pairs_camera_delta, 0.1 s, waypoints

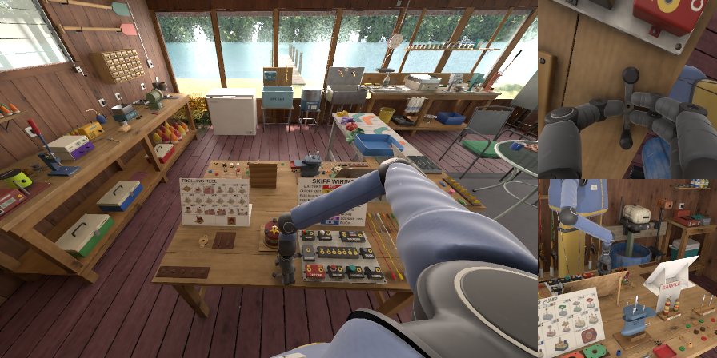R 77 476 903, 0 77 63, 27 61 -75, 8, tips 0 -16 158, 15 14 161, -15 14 160. Base. Camera 933, 0 -77 -63

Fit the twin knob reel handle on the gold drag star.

position x=-2 y=-36 z=-23 rotation rx=+0.2 ry=-0.5 rz=-0.4 grip=-8 thumb thumb_x=+0 thumb_y=+16 thumb_z=-10 index index_x=+0 index_y=-15 index_z=-8 middle middle_x=+0 middle_y=-14 middle_z=-8 | base forward=+0 left=+0 turn_left=+0.0
